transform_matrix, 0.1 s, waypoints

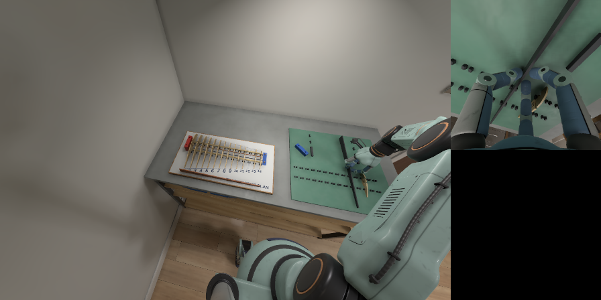R 513 -344 34, 1 3 -100, 0 -100 -3, 14, tips 0 -15 147, 13 8 147, -13 8 147. Base. Camera 37 224 737, 53 11 -84, 20 -98 0
matrix: 1.000 0.001 0.007 0.513 0.001 -1.000 0.027 -0.344 0.007 -0.027 -1.000 0.034; gripper: 0.014; thumb: 0.000 -0.015 0.147; index: 0.013 0.008 0.147; middle: -0.013 0.008 0.147
base: 0.000 0.000 0.000

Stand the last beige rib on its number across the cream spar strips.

matrix: 1.000 0.001 0.007 0.506 0.001 -1.000 0.029 -0.350 0.007 -0.029 -1.000 0.061; gripper: 0.020; thumb: 0.000 -0.018 0.147; index: 0.016 0.009 0.147; middle: -0.016 0.009 0.147
